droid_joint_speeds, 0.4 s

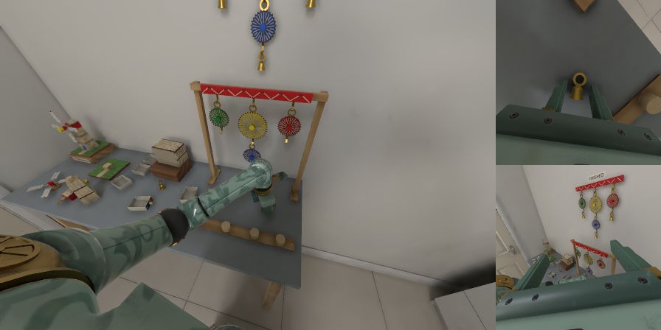R joints 101 49 -22 130 -110 81 10, 340 -114 665, 54 84 -8, 84 -53 9, 110. L joints 42 15 -38 85 73 -115 -158, 523 120 20, 11 -15 -98, -79 -62 0, 40. Torso joints 322. Base. Head 24 42. Camera 149 34 584, 68 30 -67, 41 -91 0

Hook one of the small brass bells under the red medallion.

[0.00, 0.00, 0.00, 0.00, 0.00, 0.00, 0.00, 0.00, -0.01, 0.00, -0.01, -0.02, -0.03, 0.04, -0.03, 0.64, 0.000, 0.000, 0.000, 0.000, 0.00, 0.00]
